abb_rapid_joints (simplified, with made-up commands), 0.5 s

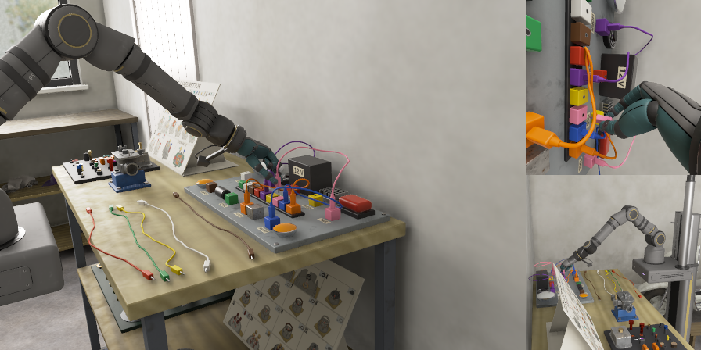R joints -15 44 -4 89 -96 21 61, 652 35 82, 29 -60 -75, 91 42 1, 0, tips 14 31 105, 13 49 106, 6 38 54. Torso joints 579. Base. Camera 135 -881 378, 45 85 -26, 88 -48 -6
MoveAbsJ [-14.7,43.7,-3.7,89.1,-95.9,21.1,60.6], v10, fine, tool0;
g_MoveTo 0.0;
Set_thumb [14.1,30.6,105.0];
Set_index [13.1,48.7,106.2];
Set_middle [5.6,37.7,54.0];
Set_torso [579.0];
Set_base [0.0,0.0,0.0];

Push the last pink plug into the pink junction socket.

MoveAbsJ [-15.4,44.9,-4.6,90.7,-107.0,21.7,73.3], v30, fine, tool0;
g_MoveTo 0.1;
Set_thumb [13.9,39.0,102.5];
Set_index [14.1,38.7,103.2];
Set_middle [5.7,37.7,55.0];
Set_base [0.0,0.2,0.0];
